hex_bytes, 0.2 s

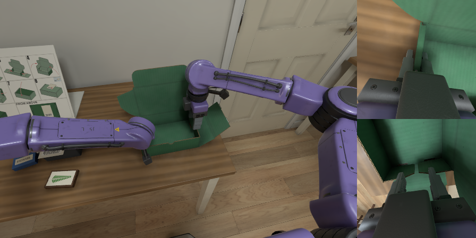R 61 493 420, 0 100 1, -21 -1 98, 49. L -150 544 395, -20 80 57, 97 9 21, 17. Base. Camera 571, 0 76 65, 100 0 0

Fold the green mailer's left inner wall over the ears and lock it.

8008008008008008007798117FA7F1800800800DFB800800800
